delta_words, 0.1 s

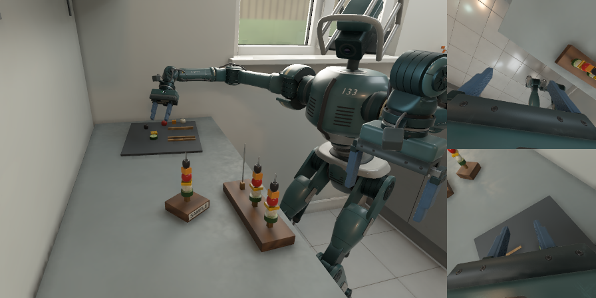R -252 385 1117, -13 69 -71, -98 0 17, 49. L 285 276 417, 0 100 0, -59 0 80, 110. Base. Camera 508, 1 42 91, 100 -3 0

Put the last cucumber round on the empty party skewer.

R left 31 down 30 away 32 tipaway 1 cw 3 L right 0 B500500500
